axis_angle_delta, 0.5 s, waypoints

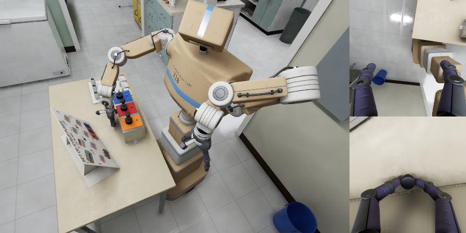R 426 -280 26, 0 0 -100, -38 -93 0, 28, tips 0 -22 146, 0 22 147. L 287 333 443, 0 0 -100, 0 -100 0, 126, tips 0 74 146, 0 -74 147. Base. Camera 601 535 1093, -42 -47 -78, -82 57 10

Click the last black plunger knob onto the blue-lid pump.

right position: 0.0 -0.1 0.5; rotation: 0.16 -0.91 -0.39 0.1; gripper: 0.8; thumb: 0.0 1.7 -0.7; index: 0.0 -2.6 -1.1
left position: 0.0 0.0 0.0; thumb: 0.0 0.0 0.0
base: 0.0 0.0 0.0
